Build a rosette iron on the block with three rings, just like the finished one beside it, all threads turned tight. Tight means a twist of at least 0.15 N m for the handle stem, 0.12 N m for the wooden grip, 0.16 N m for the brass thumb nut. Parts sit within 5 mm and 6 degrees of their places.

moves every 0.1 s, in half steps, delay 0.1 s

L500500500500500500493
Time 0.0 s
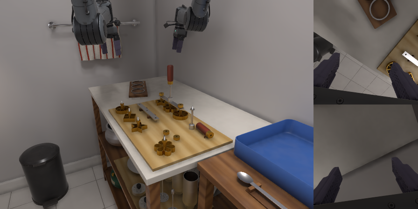C522 R533549588485599502483495598094e546503497 L444542523505600507578500438094e448508432

L514500496506492501500
L535500491514478502485
L552500484520468501500
L560500483524464498495
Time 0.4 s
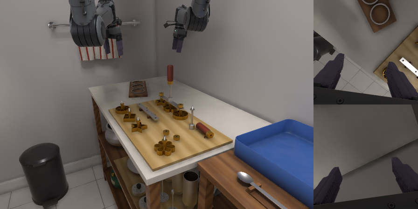C522 R533549588485599502483495598094e546503497 L450542521503599517587506450079e447509424

L556498485524468496500
L547498489520474497500
L527500494512484498500
L510500497
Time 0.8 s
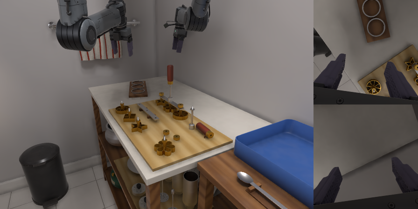C522 R533549588485599502483495598094e546503497 L460542519500595531594510469074e442510417

L502500500500498498500
hold
L500500500500500500500
B500503498
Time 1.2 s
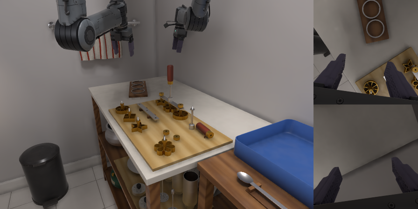C522 R533549588485599502483495598094e546503497 L461542518500595531595510471074e441510416

B500511491
B500521483
B500531475
B500541467
